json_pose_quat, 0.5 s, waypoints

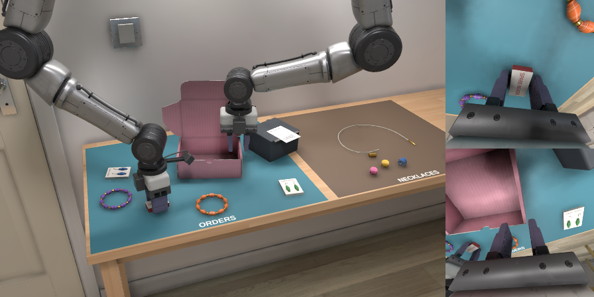R 118 -58 104, 0 0 -100, -6 -100 0, 31. L -1 163 17, 0 0 -100, -93 -36 0, 39. Base. Camera -804 52 650, 85 -6 -52, -8 -100 -1
{"right": {"position": [0.118, -0.058, 0.104], "rotation": [0.001, -1.000, 0.030, 0.002], "gripper": 0.031}, "left": {"position": [-0.001, 0.163, 0.017], "rotation": [0.001, 0.825, -0.565, 0.001], "gripper": 0.039}, "base": [0.000, 0.000, 0.000]}

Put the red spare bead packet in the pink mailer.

{"right": {"position": [-0.001, -0.006, 0.106]}, "left": {"position": [-0.002, 0.163, 0.017], "rotation": [0.001, 0.825, -0.566, 0.001], "gripper": 0.030}}
